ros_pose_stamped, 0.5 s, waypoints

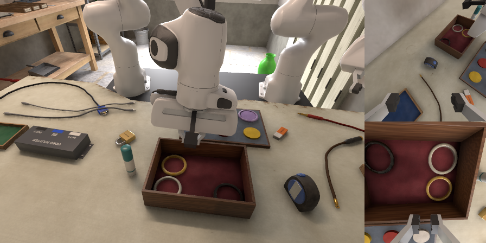R 541 -35 94, 13 -6 -99, -2 -100 6, 16. L 539 334 248, 50 -46 -73, -77 -63 -13, 80. Camera 903 -24 444, -77 -7 -63, -10 100 1
right_pose: {position: {x: 0.5411, y: -0.0350, z: 0.0944}, orientation: {x: 0.997, y: -0.010, z: 0.064, w: 0.029}}
right_gripper: {position: 0.0161}
left_pose: {position: {x: 0.5388, y: 0.3339, z: 0.2480}, orientation: {x: 0.830, y: -0.419, z: 0.354, w: 0.101}}
left_gripper: {position: 0.0800}

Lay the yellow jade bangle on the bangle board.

right_pose: {position: {x: 0.5575, y: -0.0464, z: 0.0819}, orientation: {x: 0.997, y: -0.011, z: 0.053, w: 0.058}}
left_pose: {position: {x: 0.5389, y: 0.3341, z: 0.2479}, orientation: {x: 0.830, y: -0.419, z: 0.354, w: 0.102}}
